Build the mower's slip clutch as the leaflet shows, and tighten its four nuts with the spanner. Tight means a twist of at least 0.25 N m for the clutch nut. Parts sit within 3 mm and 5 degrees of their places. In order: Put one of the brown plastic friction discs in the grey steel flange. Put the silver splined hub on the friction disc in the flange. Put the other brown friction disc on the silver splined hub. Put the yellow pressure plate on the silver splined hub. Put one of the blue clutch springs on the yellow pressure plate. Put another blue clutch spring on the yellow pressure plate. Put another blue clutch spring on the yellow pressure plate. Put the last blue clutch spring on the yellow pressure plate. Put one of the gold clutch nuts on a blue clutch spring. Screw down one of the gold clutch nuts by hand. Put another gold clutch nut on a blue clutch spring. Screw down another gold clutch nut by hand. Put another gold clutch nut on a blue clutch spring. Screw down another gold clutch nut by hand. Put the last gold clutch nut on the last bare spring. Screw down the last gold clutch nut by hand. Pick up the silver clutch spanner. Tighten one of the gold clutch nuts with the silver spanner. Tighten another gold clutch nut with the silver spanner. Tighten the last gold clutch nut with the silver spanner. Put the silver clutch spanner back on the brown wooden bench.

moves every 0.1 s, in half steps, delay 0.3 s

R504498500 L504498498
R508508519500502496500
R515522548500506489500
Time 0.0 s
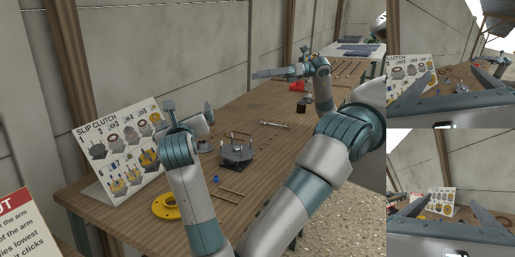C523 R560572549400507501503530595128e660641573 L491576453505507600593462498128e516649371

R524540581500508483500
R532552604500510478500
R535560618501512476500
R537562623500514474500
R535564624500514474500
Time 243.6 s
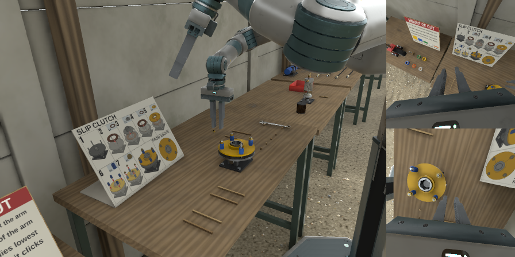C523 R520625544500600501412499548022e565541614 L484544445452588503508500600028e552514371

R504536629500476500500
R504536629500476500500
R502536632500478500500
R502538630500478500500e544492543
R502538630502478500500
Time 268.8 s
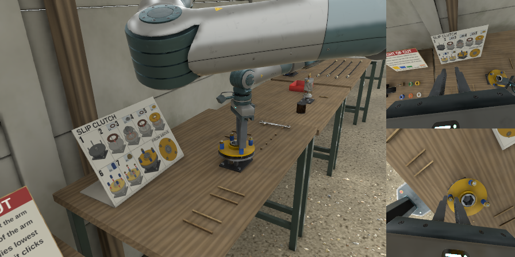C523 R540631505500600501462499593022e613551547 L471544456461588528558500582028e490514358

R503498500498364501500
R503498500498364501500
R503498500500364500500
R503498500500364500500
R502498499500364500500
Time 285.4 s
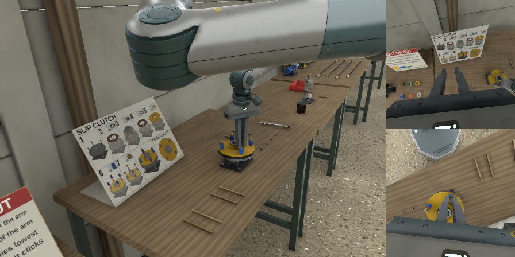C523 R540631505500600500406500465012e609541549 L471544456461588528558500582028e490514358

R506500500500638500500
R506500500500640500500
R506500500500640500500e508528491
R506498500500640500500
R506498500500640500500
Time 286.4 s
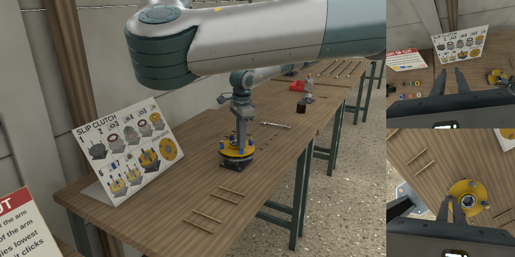C523 R540631505500600500489500599012e614552547 L471544456461588528558500582028e490514358

R506498500500640500500
R506498500500640500500
R506498500499640498500
R506498500499640498500
R506498500500640500500
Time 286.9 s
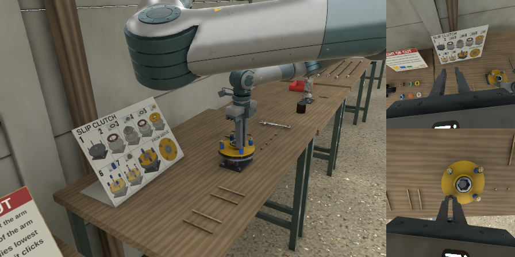C523 R540631505500600500585500553012e617563542 L471544456461588528558500582028e490514358

R506498500500632500500
R506498500500592500500
R506498500499550498500
hold
hold
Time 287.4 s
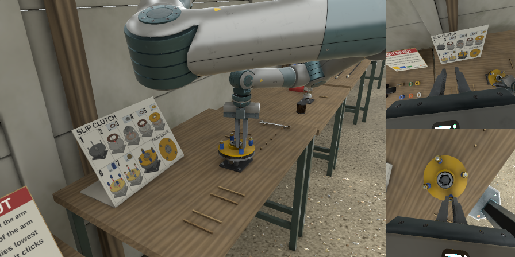C523 R540631505500600500590500457012e619571536 L471544456461588528558500582028e490514358

hold
R506498500500500500510
hold
hold
R503496500
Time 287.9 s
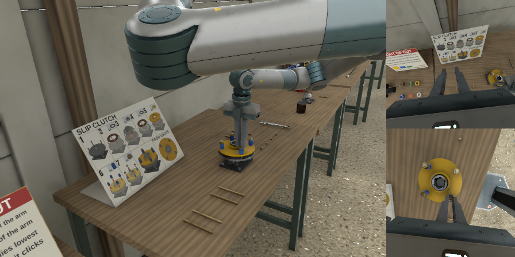C523 R540631505500600499584499445012e619572536 L471544456461588528558500582028e490514358

R501498502500494500500
R500498500500462500500
R503498500500426500500
R503496500500400500500
R504496502500390500500
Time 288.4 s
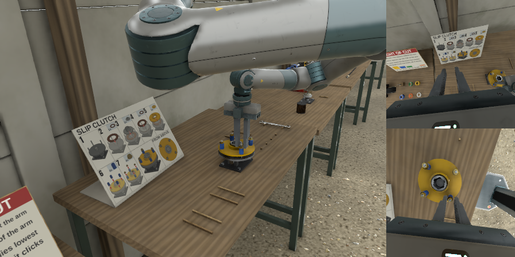C523 R540631505500600499585499447022e619572536 L471544456461588528558500582028e491514358

R503498500500386500500
R503498500500386500500
R503498500498386501500
R503498500498386501500
R503498500498386501500
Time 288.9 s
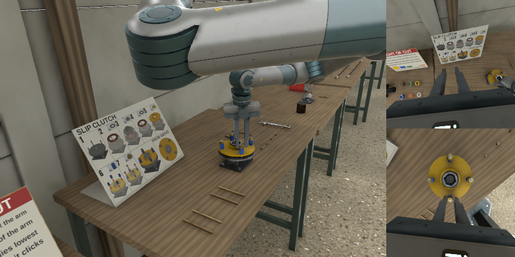C523 R540631505501600500598499519022e617564541 L471544456461588528558500582028e491514358

R503498500500392500500
R503498500500424500500
hold
hold
hold
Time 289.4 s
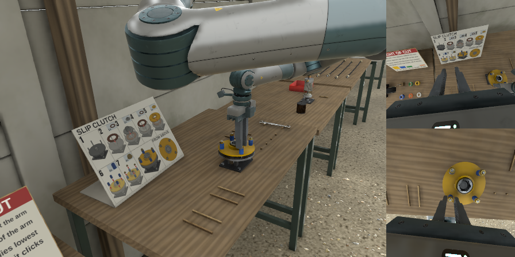C523 R540631505500600500553499585022e615557545 L471544456461588528558500582028e490514358

hold
R503472503500500503500
R507450508501502504500
R519444531504502507500
R537462558504502507500
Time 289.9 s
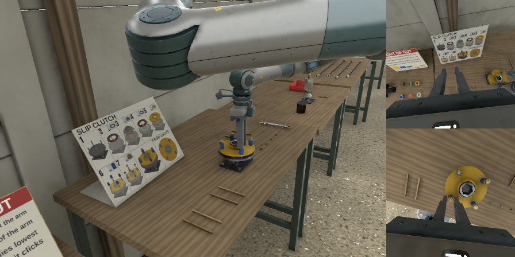C523 R540630505500600500544500590022e615557545 L471544456461588528558500582028e490514358

R554482588505502509500
R565494603505504509503
R571500610506504510500
R573502612505504509500
R572504615505504509500
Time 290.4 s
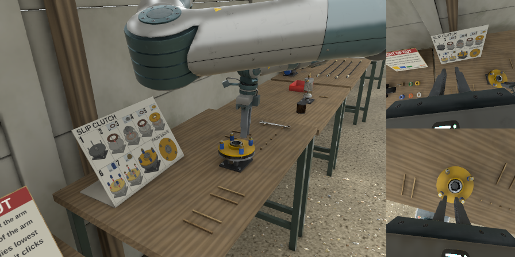C523 R548623518494600503545499589024e627552554 L471544456461588528558500582028e490514358

R571508613506504510500e611476539
R570512612505502512500e610478532
R571516610505502512503e607478526
R571520610508504512500e604482519
R571524610508504512500e601482513
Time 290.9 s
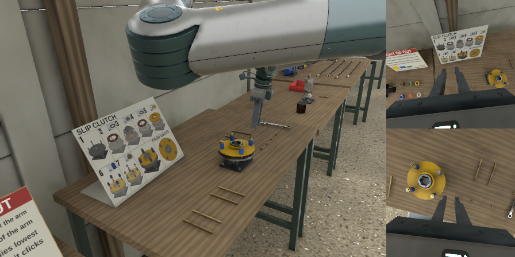C523 R563625542487599508548500588025e652548564 L471544456461588528558500582028e490514358

R570528609508504512500e596484507
R570528609508504512500e590482504
R568528610508504512500
R568530610508504512503
R567530611508504512500
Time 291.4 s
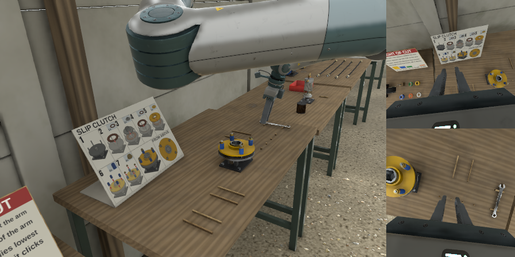C523 R578630566479597513550500587028e674544567 L471544456461588528558500582028e490514358

R566530610508504512503
R566528610508504512500
R566526610508504512500
R566526610508504512500
R562524605509504511500e526492496
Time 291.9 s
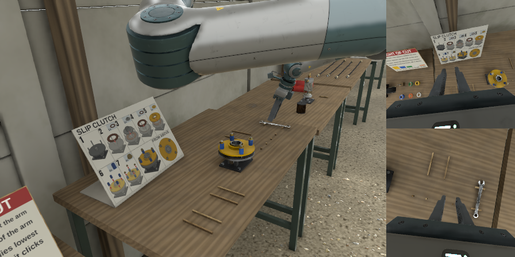C523 R592637590471594518552500585033e689541566 L471544456461588527558500582028e490514358

R551520590508504509500
R540514568507502508500
R523506539
R512502516
hold
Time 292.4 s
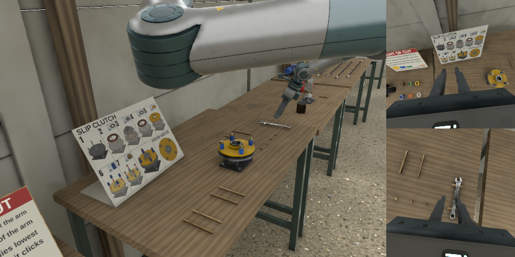C523 R604642611464590523555500584033e696539565 L471544456461588527558501582028e490514358

hold
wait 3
R499496493
hold
hold
hold
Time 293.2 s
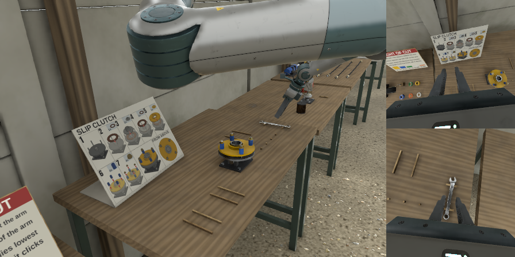C523 R605643614464590524555500584033e696539565 L471544456461588527558501582028e490514358

R488522505501504502500
R476546512501508502500
R473558515500510500500
R478552511
R490542506500504500500
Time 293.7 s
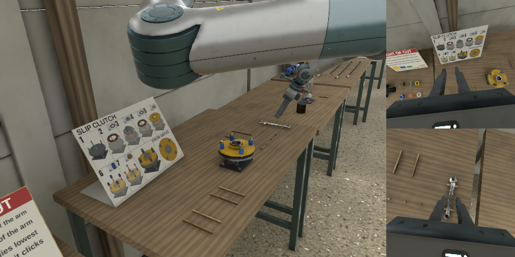C523 R604645614464590525556500583033e694542564 L471544456461588527558501582028e490514358

R497536500
R503522497
hold
hold
hold
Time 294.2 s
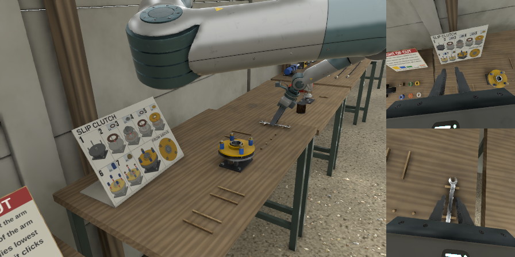C523 R601656616465590526559500581033e687548563 L471544456461588527558501582028e490514358

hold
hold
R502496499
hold
hold
hold
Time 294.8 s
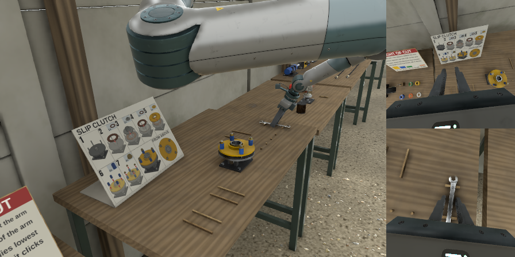C523 R601657616465590526559500581033e687549563 L471544456461588527558501582028e490514358

R500496497500500500467
hold
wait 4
R500472497501488502500
R498446494501476502500
R488426484501466502500
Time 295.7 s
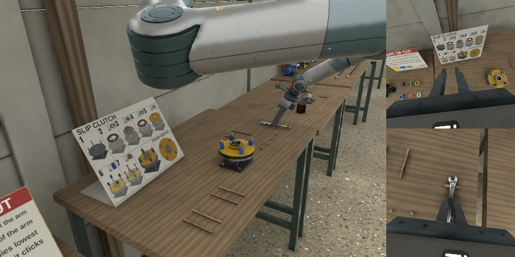C523 R601657616465590526559500581013e687549563 L471544456461588527558501582028e490514358

R475426468500462500500
R464440455500458500500
R455458444499456498500
R445470434500454500500e472496508
R436472426500452500500e467498507
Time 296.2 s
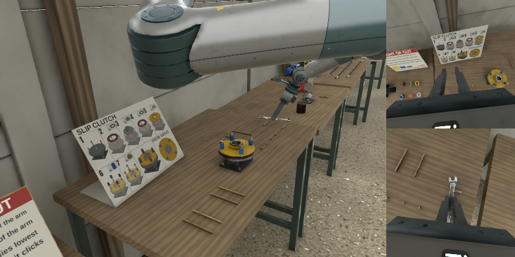C523 R598644612459590518539499592013e691542565 L471544456461588527558501582028e490514358

R434472420500452500500e463500506
R432472418500452500500e457506505
R434472417498452501500e451510505
R434472417498452501500e450510503
R434472417500452500500e444510503
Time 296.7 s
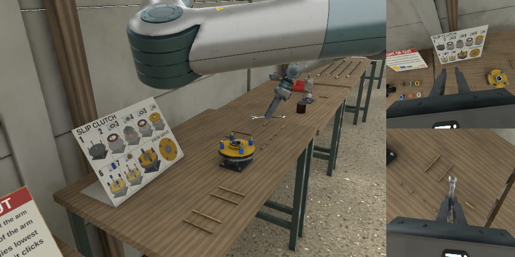C523 R584639597456590503505499600013e685541566 L471544456461588527558501582028e490514358

R434472420500452500500e439508503
R434472420500452500500
R436474420500452500500
R435472419500454500500
R438472419500454500500
